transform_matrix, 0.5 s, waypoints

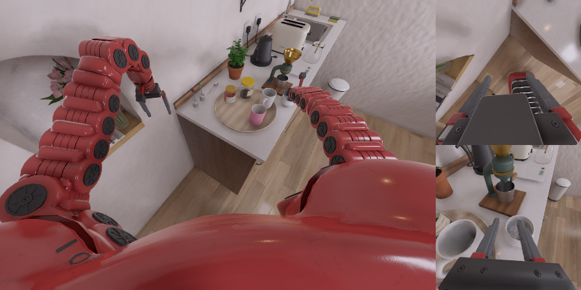R 768 -531 102, 76 -28 -58, -41 -91 -10, 40. L 655 168 178, 0 0 -100, 0 -100 0, 80. Camera 152 -13 669, 50 -9 -86, -17 -98 0
right matrix: 0.499 -0.412 0.762 0.768 -0.320 -0.905 -0.279 -0.531 0.805 -0.105 -0.584 0.102; gripper: 0.040
left matrix: 1.000 0.000 -0.002 0.655 0.000 -1.000 0.001 0.168 -0.002 -0.001 -1.000 0.178; gripper: 0.080

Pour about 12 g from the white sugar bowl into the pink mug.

right matrix: 0.500 -0.412 0.762 0.783 -0.320 -0.905 -0.279 -0.531 0.805 -0.105 -0.584 0.063
left matrix: 1.000 0.000 -0.002 0.655 0.000 -1.000 0.002 0.168 -0.002 -0.002 -1.000 0.177
